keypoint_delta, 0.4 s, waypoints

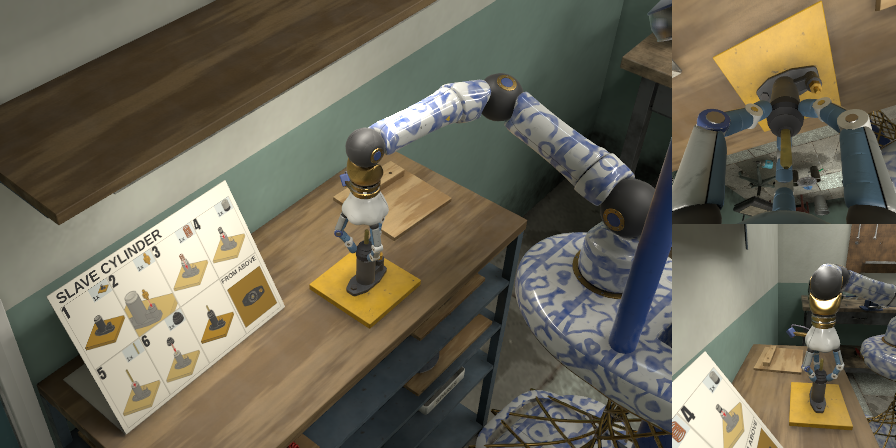R 61 1262 1328, 2 100 -3, 100 -2 -8, 34, tips 0 -23 147, 22 13 147, -22 13 147. Camera 1381, 0 67 74, 100 0 0

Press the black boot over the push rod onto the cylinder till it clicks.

R500515500515500498486501501t500506498i492495497m508496497
